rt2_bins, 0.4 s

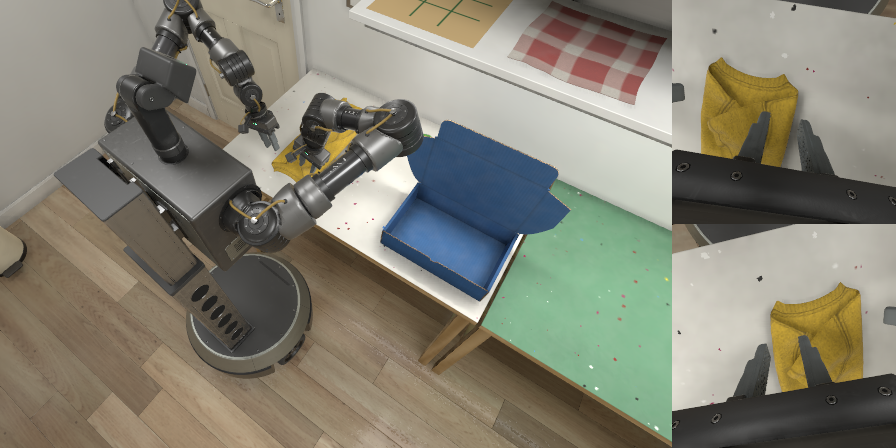R 396 -75 82, -1 26 -97, -4 96 26, 34. L 389 85 82, 1 -26 -97, -4 96 -26, 33. Base. Camera -158 -668 1060, 39 33 -86, 64 -77 -1

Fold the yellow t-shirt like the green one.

0 128 129 123 126 127 128 185 128 127 122 130 129 128 186 128 128 128
